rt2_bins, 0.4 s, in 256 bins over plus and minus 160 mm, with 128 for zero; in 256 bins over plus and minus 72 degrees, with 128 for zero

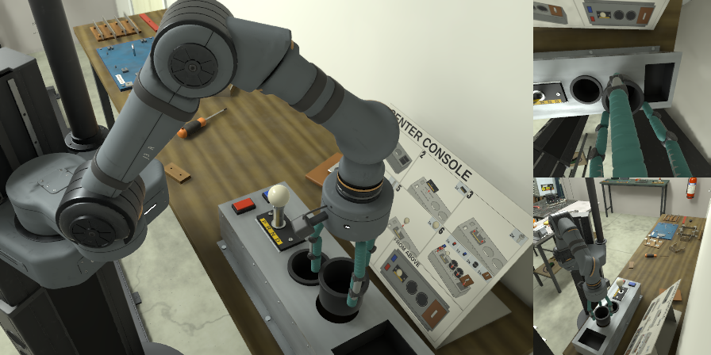R 523 179 183, 0 1 -100, 99 17 0, 84. Base. Camera 681 -313 831, -40 64 -65, 85 53 -1

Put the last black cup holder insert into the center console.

0 128 127 125 128 128 129 95 128 128 128
